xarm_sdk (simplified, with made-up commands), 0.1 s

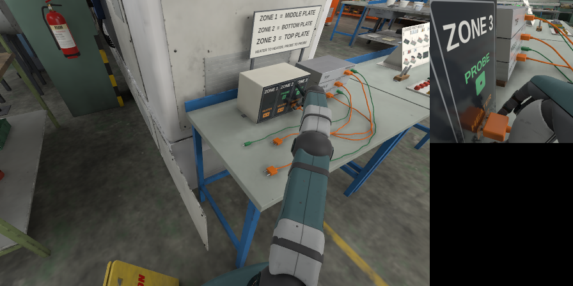R 753 -492 43, 59 16 -79, 21 -98 -4, 22, tips 8 22 123, 15 74 125, 7 45 63. Base. Head -15 42. Camera 21 151 575, 72 -19 -67, -26 -97 0
arm.set_servo_cartesian([753.1, -491.8, 43.3, -177.2, -37.7, 10.3])
arm.set_gripper_position(193)
arm.move_thumb(8.0, 22.4, 123.4)
arm.move_index(14.6, 73.6, 125.3)
arm.move_middle(6.7, 44.8, 63.0)
base.move(0.0, 0.0, 0.0)
head.move(-15.1, 42.0)

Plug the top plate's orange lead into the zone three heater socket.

arm.set_servo_cartesian([736.1, -496.8, 43.7, -177.4, -37.7, 9.4])
arm.set_gripper_position(244)
arm.move_thumb(13.2, 18.5, 124.4)
arm.move_index(14.6, 77.5, 125.2)
arm.move_middle(6.7, 44.2, 69.3)
head.move(-15.0, 41.8)
